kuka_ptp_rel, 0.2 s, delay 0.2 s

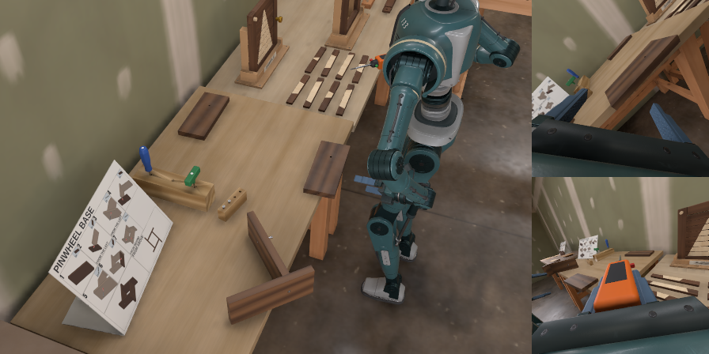R joints -57 6 28 123 -54 65 -110, 212 -235 977, 72 69 -1, 69 -72 0, 42. L joints -2 69 -112 104 -96 -98 -93, 122 335 865, 97 -14 -21, -26 -52 -81, 110. Torso joints 496. Base. Camera -123 1676 2240, 29 -64 -71, -92 -39 -2

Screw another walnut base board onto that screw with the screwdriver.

R: GRIP(31.7)
L: PTP_REL {A1 0.96, A2 -1.89, A3 0.80, A4 -1.13, A5 -3.09, A6 1.39, A7 -7.30}
